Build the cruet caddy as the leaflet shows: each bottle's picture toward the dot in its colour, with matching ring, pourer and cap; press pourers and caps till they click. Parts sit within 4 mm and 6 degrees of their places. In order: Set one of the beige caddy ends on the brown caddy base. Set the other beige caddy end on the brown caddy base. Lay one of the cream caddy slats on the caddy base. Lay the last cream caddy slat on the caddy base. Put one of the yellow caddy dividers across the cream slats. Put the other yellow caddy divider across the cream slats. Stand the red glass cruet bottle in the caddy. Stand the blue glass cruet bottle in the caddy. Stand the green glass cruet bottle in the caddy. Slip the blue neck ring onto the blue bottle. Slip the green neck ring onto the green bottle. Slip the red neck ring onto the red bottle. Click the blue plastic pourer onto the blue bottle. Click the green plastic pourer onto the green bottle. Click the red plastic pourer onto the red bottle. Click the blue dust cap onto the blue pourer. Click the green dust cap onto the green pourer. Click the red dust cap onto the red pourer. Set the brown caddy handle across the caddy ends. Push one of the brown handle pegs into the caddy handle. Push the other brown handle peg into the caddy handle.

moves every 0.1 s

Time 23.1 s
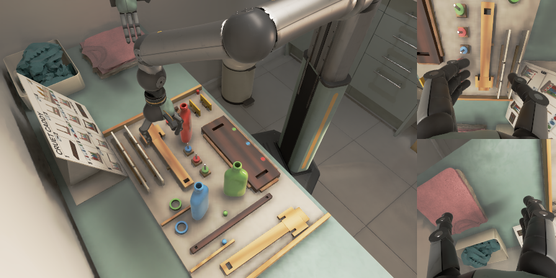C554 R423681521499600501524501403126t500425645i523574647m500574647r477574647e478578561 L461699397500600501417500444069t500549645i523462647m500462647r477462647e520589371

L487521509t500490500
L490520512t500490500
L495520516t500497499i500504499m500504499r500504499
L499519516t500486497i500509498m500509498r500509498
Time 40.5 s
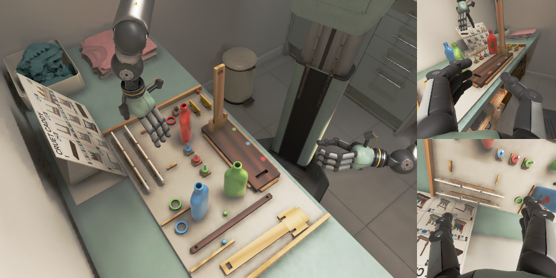C554 R450681392499600500581501441126t500425645i523574647m500574647r477574647e467579458 L592704382403510524526534590053t500536645i523465647m500465647r477465647e695626366

L488501487465505498500
L488500486465506498500
L488500486465507499500
L488501487465509499500
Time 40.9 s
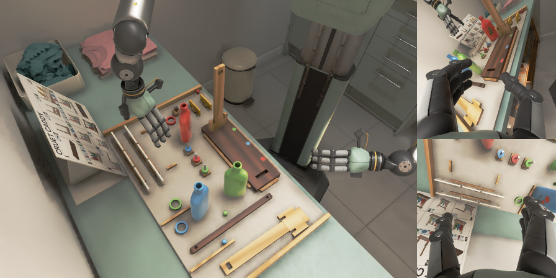C554 R450681392499600500581501441126t500425645i523574647m500574647r477574647e467579458 L586705375406524523533574558053t500536645i523465647m500465647r477465647e694620363

L488501487466510498500
L487500487466511498500e492490489
L487500486466512498500
L487500486467513498500
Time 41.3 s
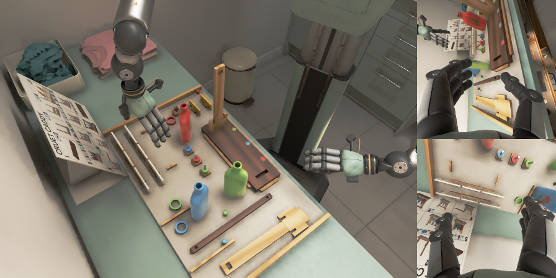C554 R450681392499600500581501441126t500425645i523574647m500574647r477574647e467579458 L581706369410538522541591508053t500536645i523465647m500465647r477465647e691616359

L488501486468515498500
L488501487468516498500
L487501487469516498500
L487501487470517497500
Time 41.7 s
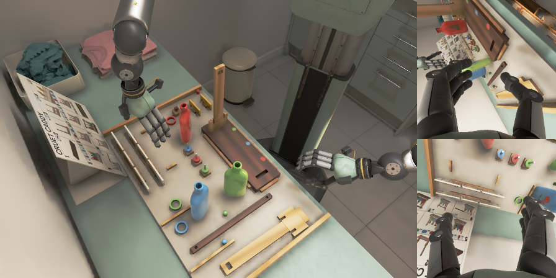C554 R450681392499600500581501441126t500425645i523574647m500574647r477574647e467578458 L576707363416550521540583462053t500536645i523465647m500465647r477465647e687614355

L487500486470519497500
L487500486470520497500
L487501486471521497500e478494486
L487501486472522496500e476492485
